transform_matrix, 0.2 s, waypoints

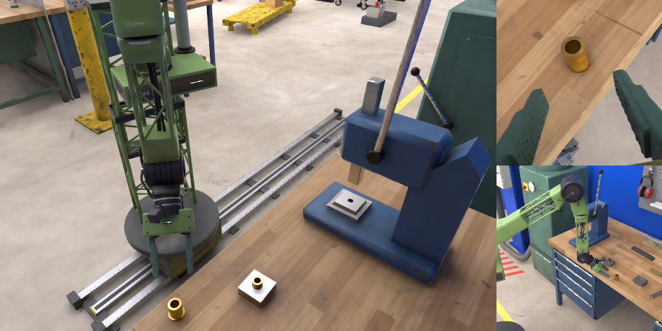R 862 -233 62, 68 -27 -68, -36 -93 0, 65. Base. Camera 1390 -344 733, -70 41 -59, 51 86 -1
matrix: 0.637 -0.364 0.680 0.862 -0.248 -0.932 -0.266 -0.233 0.730 0.001 -0.683 0.062; gripper: 0.065
base: 0.000 0.000 0.000

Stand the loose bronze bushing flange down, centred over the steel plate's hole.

matrix: 0.637 -0.364 0.680 0.872 -0.248 -0.932 -0.266 -0.237 0.730 0.001 -0.683 0.056
